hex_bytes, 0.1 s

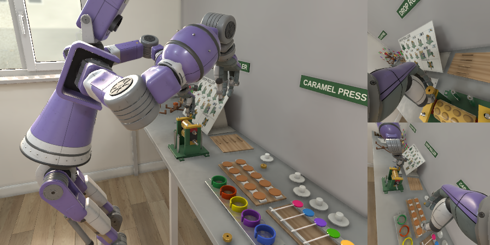R 126 198 789, 1 100 0, 49 0 87, 37, tips 15 21 124, 23 73 125, 6 73 125, -10 40 66. L 31 414 1244, 0 100 0, -37 0 -93, 19, tips 15 -31 124, 24 -64 125, 7 -65 125, -10 -43 56. Base. Camera 592, 0 35 94, 100 -1 0

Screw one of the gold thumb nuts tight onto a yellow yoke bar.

8008008008008008009C18008008008008008008008008008008008007FC8078007F9801A97F59800800800800800800800800800800800800800800800
